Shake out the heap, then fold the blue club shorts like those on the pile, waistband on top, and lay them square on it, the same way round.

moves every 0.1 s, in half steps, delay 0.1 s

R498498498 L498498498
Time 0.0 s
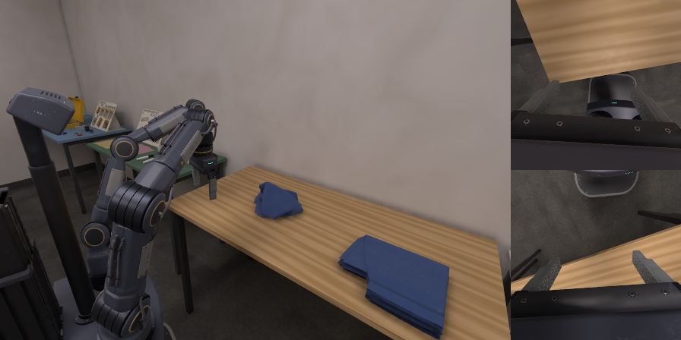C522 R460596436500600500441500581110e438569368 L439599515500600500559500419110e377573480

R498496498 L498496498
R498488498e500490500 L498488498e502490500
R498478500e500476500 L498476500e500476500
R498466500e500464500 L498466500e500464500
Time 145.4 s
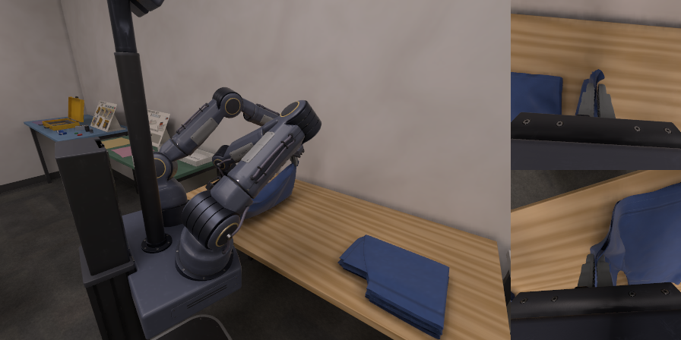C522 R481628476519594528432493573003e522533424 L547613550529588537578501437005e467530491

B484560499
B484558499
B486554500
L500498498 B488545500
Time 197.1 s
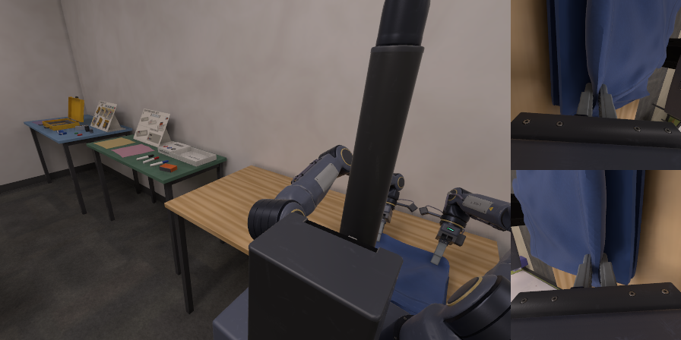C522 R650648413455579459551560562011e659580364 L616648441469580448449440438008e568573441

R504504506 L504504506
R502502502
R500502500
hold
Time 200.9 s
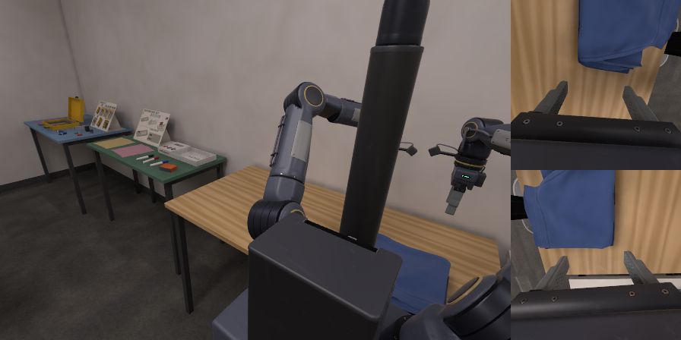C522 R645593413492600498560506580090e655533336 L604596448499600492437493422090e531520428

R451448476502496494506 L453454472506500500506
R447450475500496494500 L452454468506500498500
R447454475500498494506 L454458466506500498507
R451462478502498496500 L457464470506500500500
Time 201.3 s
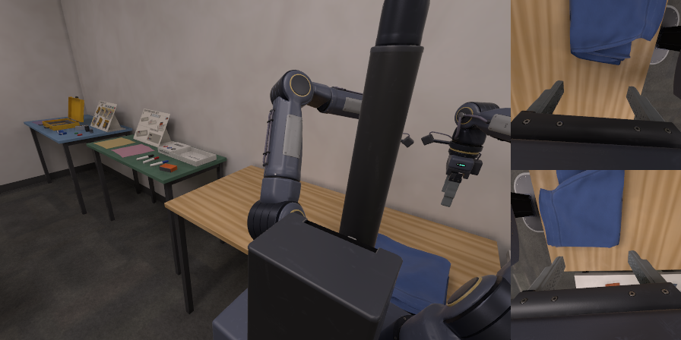C522 R635582409497600499558503582103e650526332 L595587442500600497437498423103e520513420

R459468480502498496507 L463472474504500500506
R469476484 L473480479502500500500
R475484489500498498500 L479486485502500500500
R486492493 L488492489
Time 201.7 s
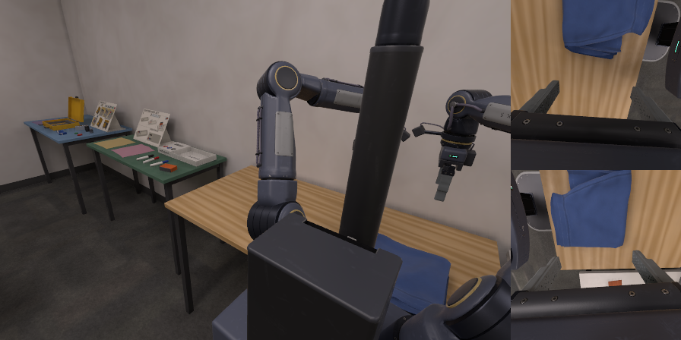C522 R627576405500600500557500582110e646522329 L588581437500600500437500422110e513510415

L496496496
hold
hold
hold
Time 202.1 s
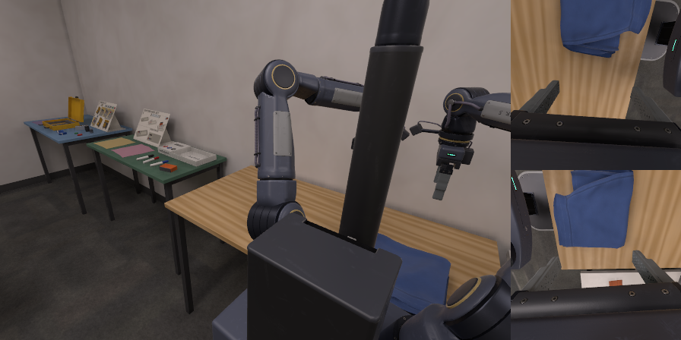C522 R626576405500600500556500583110e646522329 L587581436500600500437500423110e513509415

hold
hold
hold
hold
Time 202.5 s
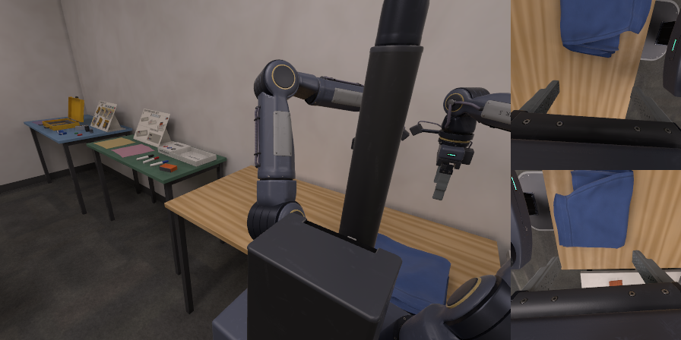C522 R626576405500600500556500583110e646522329 L587581436500600500437500423110e513509415

hold
hold
hold
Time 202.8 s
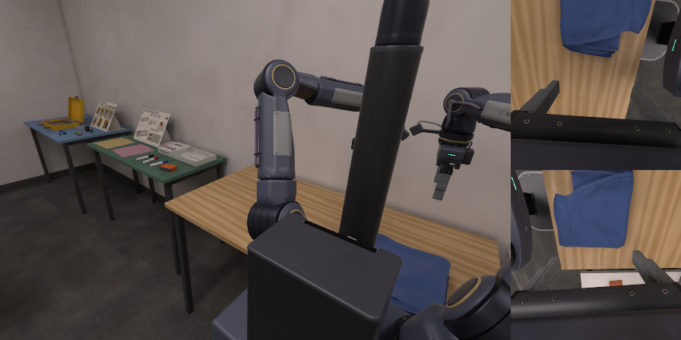C522 R626576405500600500556500583110e646522329 L587581436500600500437500423110e513509415

hold
hold
hold
hold
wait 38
done
